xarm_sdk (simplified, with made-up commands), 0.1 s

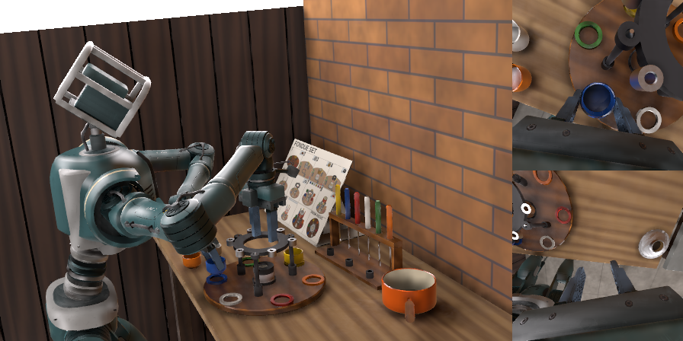R 338 -337 277, -1 -1 -100, 35 -94 1, 46. L 305 20 75, 37 6 -93, 19 -98 1, 56. Base. Camera -104 -1618 803, 31 91 -27, 94 -34 -8
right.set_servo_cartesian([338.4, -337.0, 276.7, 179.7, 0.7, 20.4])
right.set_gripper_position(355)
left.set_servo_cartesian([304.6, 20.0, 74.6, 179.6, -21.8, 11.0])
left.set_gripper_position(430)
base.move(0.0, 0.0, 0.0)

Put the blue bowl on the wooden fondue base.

right.set_servo_cartesian([338.6, -336.9, 276.5, 179.7, 0.7, 20.4])
left.set_servo_cartesian([304.2, 20.3, 72.7, 179.6, -21.8, 11.0])
left.set_gripper_position(356)
